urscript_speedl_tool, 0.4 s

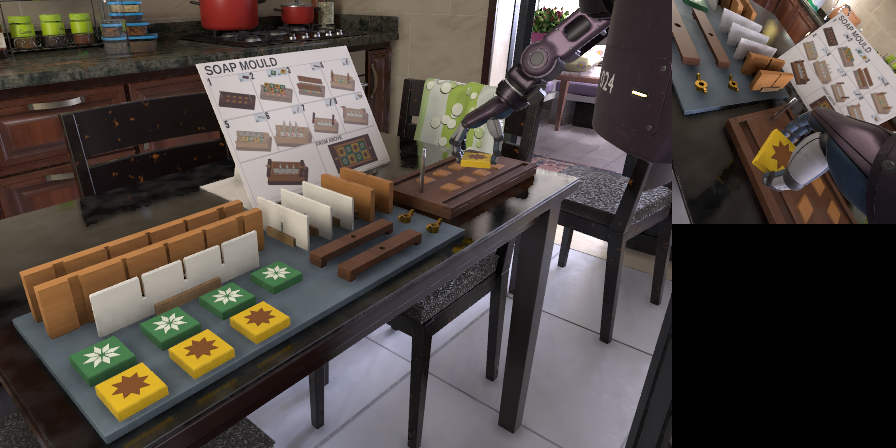R 267 307 963, 2 100 0, -96 2 29, 49, tips 13 9 105, 18 71 105, 3 71 105, -11 70 102, -23 68 92. Base. Camera 1166, 0 42 91, 100 1 0

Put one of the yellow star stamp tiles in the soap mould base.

speedl(in_tool([-0.226, -0.055, 0.036, -0.02, -0.03, 0.60]), a=5)
rq_move(146)
set_thumb([0.000, 0.000, 0.000])
set_index([0.000, 0.000, 0.000])
set_middle([0.000, 0.000, 0.000])
set_ring([0.000, 0.000, 0.000])
set_little([0.000, 0.000, 0.000])
set_base([0.000, 0.000, 0.000])
